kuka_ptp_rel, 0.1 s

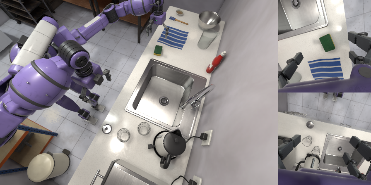R joints 156 61 -86 95 -52 102 -110, 487 -31 1276, 0 0 -100, 0 100 0, 128. L joints 77 94 -26 55 -85 102 -107, 575 620 1100, 17 -14 -98, -98 4 -18, 128. Torso joints 404. Camera 779 -197 1844, -16 38 -91, 91 42 1

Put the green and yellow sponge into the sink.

R: GRIP(128.0)
L: PTP_REL {A1 1.87, A2 -2.43, A3 -3.01, A4 -2.73, A5 -2.82, A6 -0.41, A7 1.62}
